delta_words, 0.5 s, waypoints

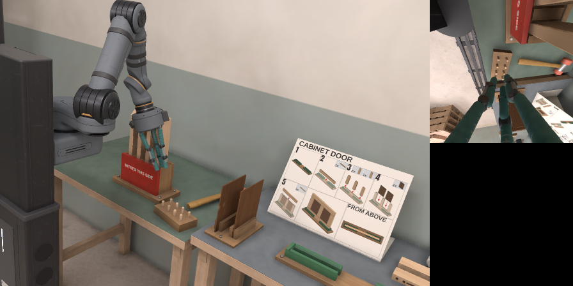R -118 591 1323, 36 93 -13, -1 14 99, 22. Base. Camera 1503, 4 34 94, 99 -12 0

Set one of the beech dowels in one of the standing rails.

R right 49 down 139 away 19 tipaway 5 ccw 9 tipleft 22 B500500500
